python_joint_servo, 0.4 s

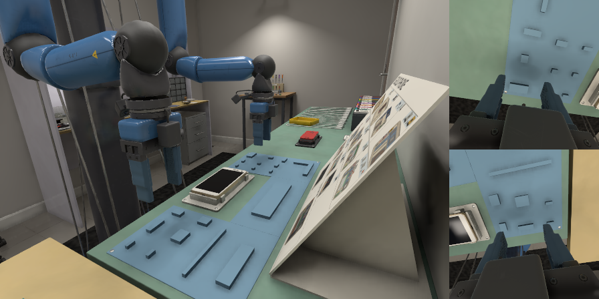R joints 0 -11 106 0 -95 0, 367 -215 97, 0 0 -100, 0 -100 0, 60. L joints 4 -9 98 0 -90 -4, 379 236 67, 0 0 -100, 0 -100 0, 59. Torso joints 831. Base. Camera 666 -489 282, -49 82 -30, 86 50 -4
right.servo_j([-0.003, -0.190, 1.849, 0.001, -1.660, 0.003])
right.gripper.move(0.060)
left.servo_j([0.072, -0.149, 1.714, 0.004, -1.566, -0.072])
left.gripper.move(0.059)
torso.move(0.831)
base.move(0.000, 0.000, 0.000)

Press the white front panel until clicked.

finish()
